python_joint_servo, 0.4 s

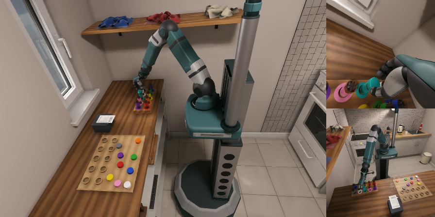R joints 36 34 111 -2 0, 529 -325 135, 0 0 -100, 81 -59 1, 33, tips 15 23 125, 22 71 125, 4 71 125. Torso joints 727. Base. Camera 118 817 870, 16 -76 -62, -99 -13 -10
arm.servo_j([0.632, 0.591, 1.936, -0.038, -0.002])
arm.gripper.move(0.033)
arm.move_thumb(0.015, 0.023, 0.125)
arm.move_index(0.022, 0.071, 0.125)
arm.move_middle(0.004, 0.071, 0.125)
torso.move(0.727)
base.move(0.000, 0.000, 0.000)

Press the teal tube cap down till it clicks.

arm.gripper.move(0.002)
arm.move_thumb(0.016, 0.041, 0.121)
arm.move_index(0.021, 0.057, 0.123)
arm.move_middle(0.005, 0.060, 0.124)
